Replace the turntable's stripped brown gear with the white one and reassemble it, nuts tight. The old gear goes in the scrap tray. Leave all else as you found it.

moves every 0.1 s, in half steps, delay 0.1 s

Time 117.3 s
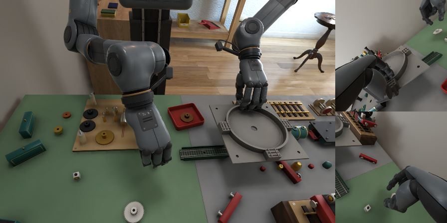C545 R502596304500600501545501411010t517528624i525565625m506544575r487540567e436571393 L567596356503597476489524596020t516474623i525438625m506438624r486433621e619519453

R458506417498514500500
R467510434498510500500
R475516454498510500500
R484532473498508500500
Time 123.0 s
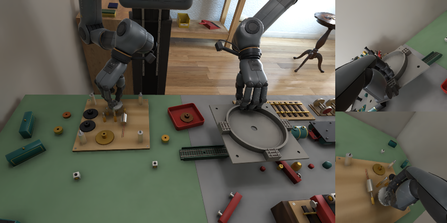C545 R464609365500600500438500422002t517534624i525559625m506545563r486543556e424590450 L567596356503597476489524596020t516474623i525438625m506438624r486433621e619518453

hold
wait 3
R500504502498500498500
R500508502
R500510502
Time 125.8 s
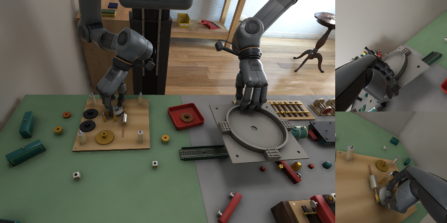C545 R464615365501600499438500422011t517527623i525565625m506544568r487542560e423590452 L567596356502597476489524596020t516474623i525438625m506438624r486433621e619519453

R498498500t500501500i500501500m500499505r500498505
R500494500t501507499i500495499m500500503r500499503
R500484500t501511498i499491498m500500498r500500498
R500474500t501511498i499490498m500500497r500500497 Lt505463485i498525488
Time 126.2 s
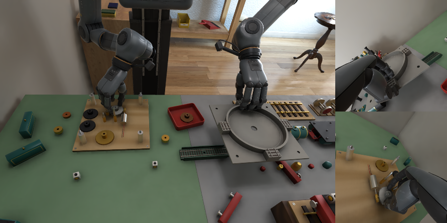C545 R464615365501600499438500422011t517527623i525566624m506544574r487540566e423590452 L567596356502597476489524596020t516474623i525438625m506438624r486433621e619519453

R500462500t499496501i500503501m500500502r500500501
R498454500500498500500t499493502
R492462499500488500500m500500503r500500503
R482474495500476500500e464492497
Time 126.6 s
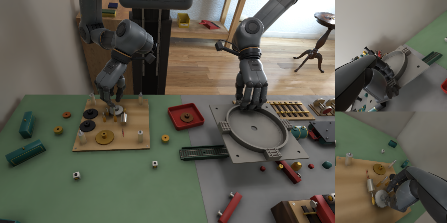C545 R464608365501600499438500422006t517531623i525563624m506544574r487540565e425590451 L567596356502597476489524596020t517475623i525438625m506439624r486433621e619518453

R472484494500460500500e436484506
R465490492500444500500
R459494491500432500500
R455496491500428500500
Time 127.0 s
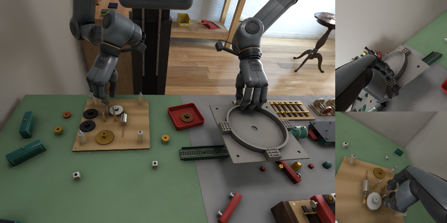C545 R459604363501600500463500407010t517528624i525565625m506544575r487540567e413587452 L567596356502597476489524596020t517475623i525438625m506439624r486433621e619518453

R455498489500426500500
R455500489500426498500
R457502489500432498500
R463506491500440498500
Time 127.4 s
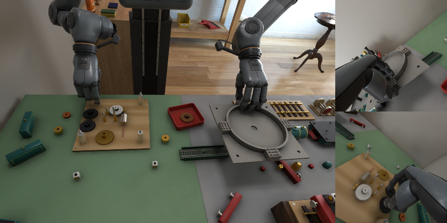C545 R449604361500600500518500402010t517528624i525565625m506544575r487540567e393576456 L567596356502597476489524596020t517475623i525438625m506439624r486433621e619518453

R469512492500456500500
R478518496500472500500
R488524499500486500500
R496524500
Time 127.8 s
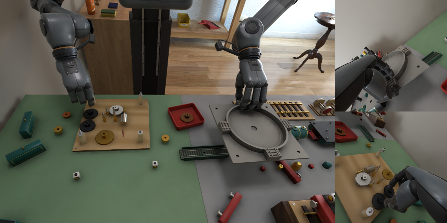C545 R443606359500600500550500414010t517528624i525565625m506544575r487540567e382565455 L567596356503597476489524596020t517475623i525438625m506439624r486433621e619518453

R500520502
R500514502
R500508502
hold
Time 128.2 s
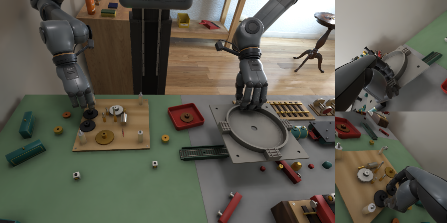C545 R443610359500600500552500415010t517528624i525565625m506544575r487540567e382566455 L567596356503597476489524596020t517475623i525438625m506439624r486433621e619518453

hold
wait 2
Lt503462485
Re519520509
Re537536517
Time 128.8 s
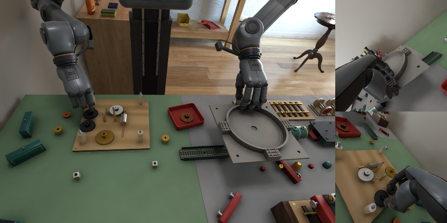C545 R443611359500600500552500415010t517528624i525565625m506544575r487540567e382566456 L567596356502597476489524596020t516475623i525438625m506439624r486433621e619518453

Re545540519
R500500500e541534515
R500500500e525520508
hold
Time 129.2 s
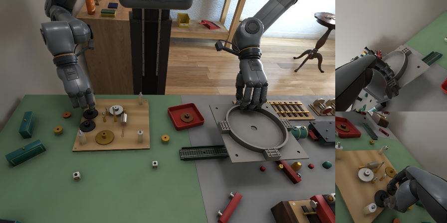C545 R443611359500600500552500415010t517528624i525565625m506544575r487540567e391573459 L567596356502597476489524596020t516475623i525438624m506439624r486433621e619518453

hold
R500518500
R500534500t500504500i500498500
R498534502t500506500i499496500
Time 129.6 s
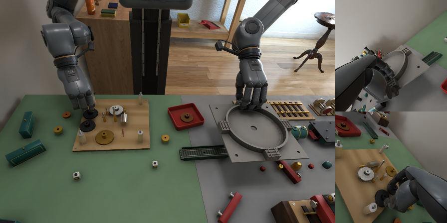C545 R443613359500600500552500414010t517528624i525565625m506544575r487540567e392574459 L567596356503597476489524596020t516475623i525438624m506439624r486433621e619518453

R498524502t500506500
Rt500506500i499496500
Rt500505500i499496500
Rt500502499i500499499
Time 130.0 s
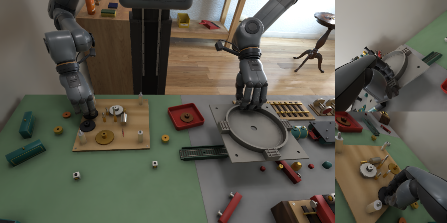C545 R443617359500600500552500415002t516534624i525562625m506544575r487540567e393575460 L567596356503597476489524596020t516475623i525438624m506439624r486433621e619518453

R500502500t501505498i500495498m500500499r500500499
Rt502509497i500491497m500500497r500500497
R500498500t502510497i499490497
R500490500m500500497r500500497
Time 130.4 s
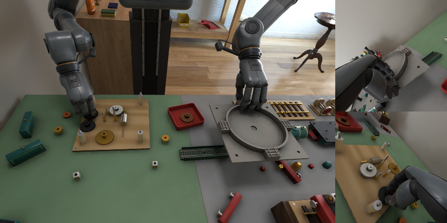C545 R443618359500600500552500415001t516535623i525561625m506544573r487540565e393575460 L567596356503597476489524596020t516475623i525438624m506439624r486433621e619518453

R500480500t502510497m500500497r500500497
R500468500m500500497r500500497
R500456500m500500497r500500497
R500448500
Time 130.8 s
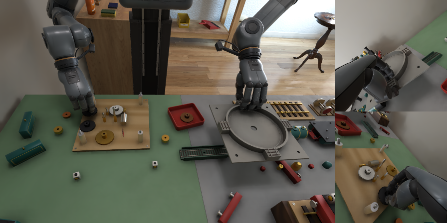C545 R443613359500600500552500414000t516535623i525560625m506544569r487540561e392574460 L567596356503597476489524596020t516475623i525438624m506439624r486433621e619518453

R502446500500502498500i499490497m500500497r500501497 Lt505462485
R512458501500508498500
R528474504500514500500
R548490505500524502500m500500497r500501498
